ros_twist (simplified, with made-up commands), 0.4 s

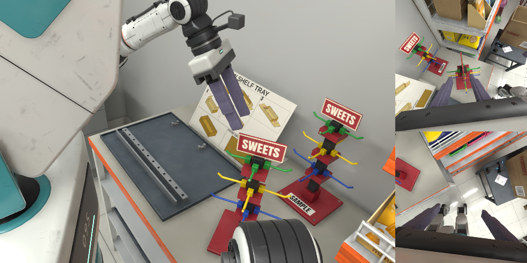R 334 -134 276, 0 0 -100, -17 -98 0, 128. L 441 277 404, 43 -27 -86, -53 -85 0, 51. Base. Camera 239 -263 763, 16 80 -58, 99 -17 4

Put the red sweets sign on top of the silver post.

right_twist: {linear: {x: 0.000, y: 0.000, z: 0.000}, angular: {x: 0.00, y: 0.00, z: 0.00}}
right_gripper: {position: 0.128}
left_twist: {linear: {x: -0.135, y: 0.166, z: 0.067}, angular: {x: -0.01, y: 0.01, z: -0.02}}
left_gripper: {position: 0.090}
cmd_vel: {linear: {x: 0.000, y: 0.000}, angular: {z: 0.000}}
